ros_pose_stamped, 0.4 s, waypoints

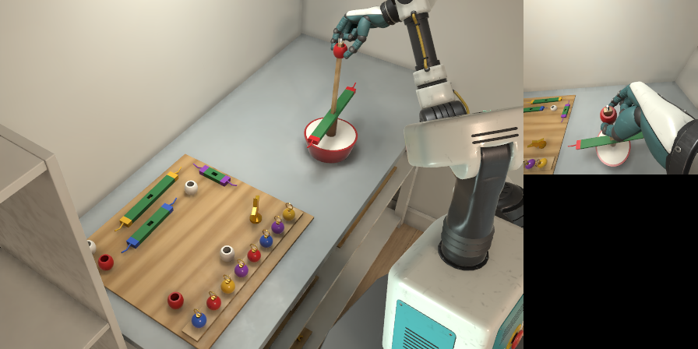R 598 -474 341, 11 61 -78, 98 -19 0, 19, tips 14 23 124, 15 69 125, 7 45 62, -10 43 56, -22 42 51. Base. Camera -80 533 1074, 49 -52 -70, -73 -69 0
pose: {position: {x: 0.5983, y: -0.4739, z: 0.3406}, orientation: {x: -0.728, y: -0.601, z: -0.253, w: 0.212}}
gripper: {position: 0.0192}
thumb: {thumb_x: 0.0140, thumb_y: 0.0226, thumb_z: 0.1240}
index: {index_x: 0.0151, index_y: 0.0689, index_z: 0.1254}
middle: {middle_x: 0.0067, middle_y: 0.0448, middle_z: 0.0625}
ring: {ring_x: -0.0104, ring_y: 0.0430, ring_z: 0.0561}
little: {little_x: -0.0220, little_y: 0.0419, little_z: 0.0511}
base: {forward: 0.0000, left: 0.0000, turn_left: 0.000}

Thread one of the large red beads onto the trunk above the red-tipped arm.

pose: {position: {x: 0.5986, y: -0.4736, z: 0.2763}, orientation: {x: -0.728, y: -0.601, z: -0.253, w: 0.212}}
gripper: {position: 0.0047}
thumb: {thumb_x: 0.0150, thumb_y: 0.0306, thumb_z: 0.1230}
index: {index_x: 0.0161, index_y: 0.0609, index_z: 0.1234}
middle: {middle_x: 0.0067, middle_y: 0.0443, middle_z: 0.0627}
ring: {ring_x: -0.0107, ring_y: 0.0425, ring_z: 0.0556}
little: {little_x: -0.0213, little_y: 0.0411, little_z: 0.0513}
base: {forward: -0.0001, left: 0.0000, turn_left: 0.000}
